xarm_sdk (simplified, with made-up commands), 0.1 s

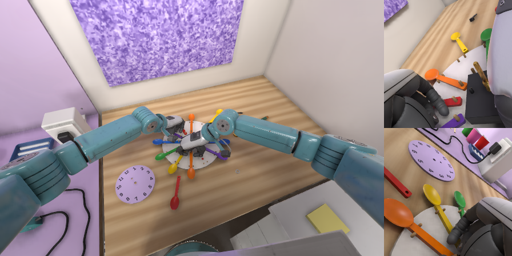R 458 -56 5, 1 4 -100, 21 98 4, 9, tips 18 30 107, 18 64 108, 6 43 74. L 561 -20 6, -6 -13 -99, -81 59 -2, 10, tips 18 -29 107, 18 -65 108, 7 -44 74. Base. Head -9 51. Camera 135 -12 579, 62 -10 -78, -15 -99 0
right.set_servo_cartesian([457.9, -56.5, 5.4, 177.9, -0.1, 168.1])
right.set_gripper_position(82)
right.move_thumb(17.9, 29.7, 106.6)
right.move_index(17.5, 64.5, 107.7)
right.move_middle(6.3, 43.4, 74.0)
left.set_servo_cartesian([560.5, -19.9, 5.6, -178.6, -8.0, -126.2])
left.set_gripper_position(92)
left.move_thumb(17.5, -29.0, 106.6)
left.move_index(17.7, -65.1, 107.8)
left.move_middle(6.5, -43.7, 73.8)
base.move(0.0, 0.0, 0.0)
head.move(-8.9, 51.0)

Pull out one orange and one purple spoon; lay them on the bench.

right.set_servo_cartesian([458.1, -57.3, 3.1, 178.2, -0.2, 168.0])
right.set_gripper_position(33)
right.move_thumb(17.9, 34.7, 106.6)
right.move_index(18.5, 59.5, 108.7)
right.move_middle(6.3, 43.3, 73.9)
left.set_servo_cartesian([559.9, -19.6, 2.4, -178.6, -8.0, -126.2])
left.set_gripper_position(42)
left.move_thumb(17.5, -34.0, 106.6)
left.move_index(17.7, -60.1, 107.9)
left.move_middle(6.5, -43.9, 73.5)
